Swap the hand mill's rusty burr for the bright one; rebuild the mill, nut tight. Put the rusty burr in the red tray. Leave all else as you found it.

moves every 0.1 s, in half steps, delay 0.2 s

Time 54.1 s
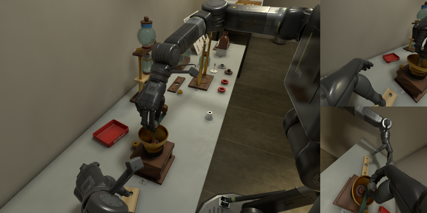C535 R499609378499600501460501408020t515528624i524562626m506563626r490542556l478542551e554542461 L471621333520583553580517443096t515512623i521394624m504394625r487393622l472396602e552597267

R500498504499402498500
R499498503499390498500
R499498503500388500500t500516495r500501500
R499496503499412498500t500508498i499495498m500496498
R499496503499450498500t499500500i499500500m500501500r500499500
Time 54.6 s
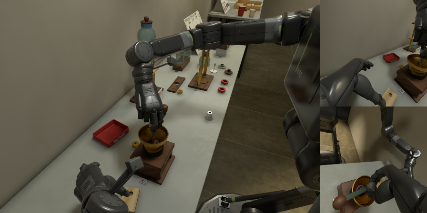C535 R499609378500600500532500405020t516528624i524562626m506563626r490542556l478542551e549557446 L471621334520583553580517443096t515512623i521394624m504394625r487393622l472396602e552597268

R501496502502478499500t499499500i500501500r500499500
Rt498498500i500501500m500501500
Rt499498500i500501500m500502500
Rt499497500i500502500m500503500
Rt500492500i499510499m500510499r500499502l500499503
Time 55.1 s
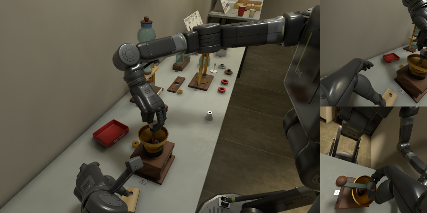C535 R498608379500600500570500428025t516526624i524566626m506566626r490542556l478542551e544555432 L471621334520583553580517443096t515512623i521394624m504394625r487393622l472396602e552597268

Rt500494500m500508499r500499506
Ri500506499
Ri500501500l501498503
R503500501500528500500r500500502l501498503e510502533
R501500502500574500500r500500502l501499503
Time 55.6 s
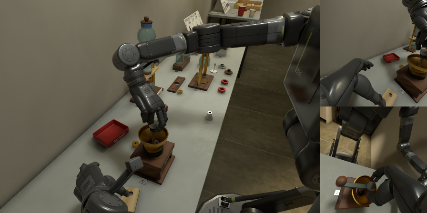C535 R498608379500600500569500428040t515519624i524575625m506575625r490541562l478540554e544555432 L471621334520583553580517443096t515512623i521394624m504394625r487393622l472396602e552597267

R503500505498604501500r500500502l500500502e538508611
R505498504498612501500r500500502l500500502
R504496503498604501500r500500502e538482586
R503496501498594501500
R502496499498584501500
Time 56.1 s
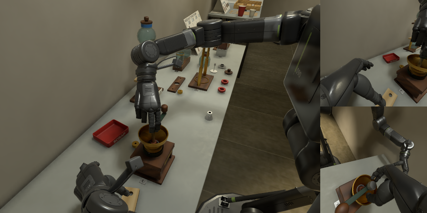C535 R498609379500600501504501400041t515519624i523575625m506575625r490540565l479539559e551556451 L471621334520583553580517443096t515512623i521394624m504394625r487393622l472396602e552597267

R502498499498576501500e513460529
R503498501498572501500e503452514
R505498502499570498500
R505498502499572498500
R503498501500578500500
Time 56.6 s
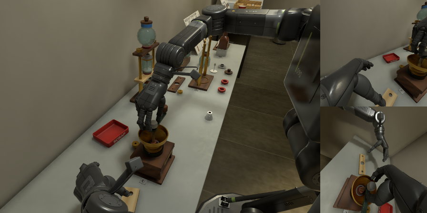C535 R498609379500600501436500423041t515519624i523575625m506575625r490541566l479539559e555547462 L471621333520583553580517443096t515512623i521394624m504394625r487393622l472396602e552597267

R500498500499584503500
R498498501499592503500e476516458
R500498500500604500500
R500496500500614500500
R501498502500616500500e463526402
